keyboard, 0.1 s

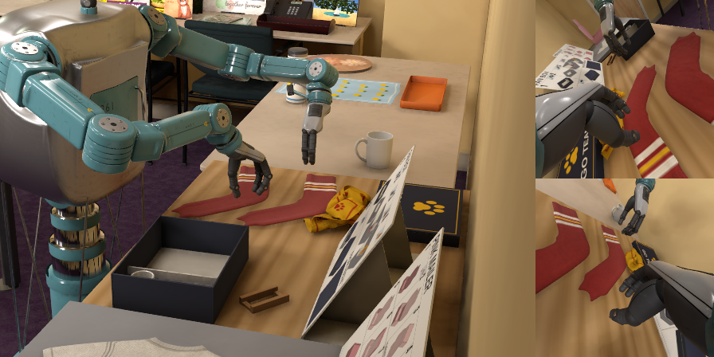R -29 755 1775, 0 100 0, 84 0 54, 37, tips 15 21 125, 21 73 125, 4 73 126. L 128 757 2017, 0 100 0, 15 0 99, 37, tips 15 -21 124, 21 -72 126, 4 -73 125. Base. Camera 865, 1 38 93, 100 -2 0

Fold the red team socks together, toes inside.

R> x1 B 0 20 0.0
